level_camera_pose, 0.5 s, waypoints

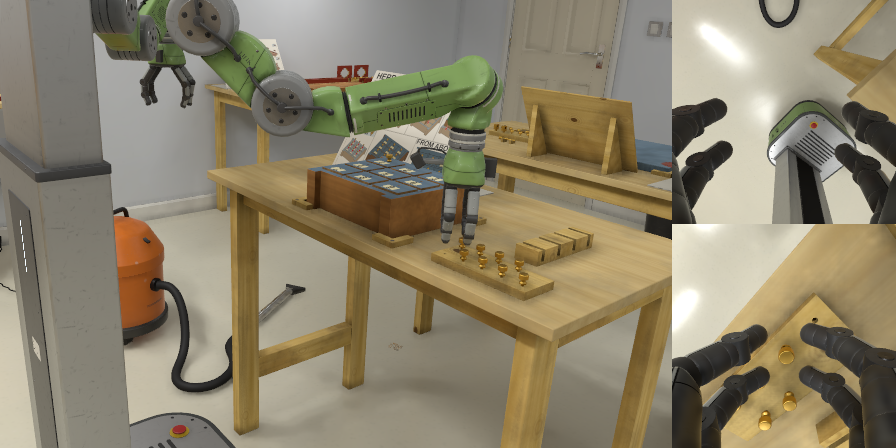R 223 365 1050, -1 100 1, 12 -1 99, 23, tips 18 -19 146, 18 20 147, -18 19 147, -18 -20 147. L -440 259 1735, 0 100 0, 98 0 -21, 83, tips 18 49 146, 18 -50 146, -18 -49 147, -18 50 147. Base. Camera 435, 1 32 95, 100 -4 0
R556591512499600501512499599023t500500500i500500500m500500500r500500500 L390565684500600500598500479083t500500500i500500500m500500500r500500500 B500500500

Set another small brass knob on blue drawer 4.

R556599513500600500512500599024m500501500r500501500 L390565684500600500598500479084t500501500m500499499r500501500
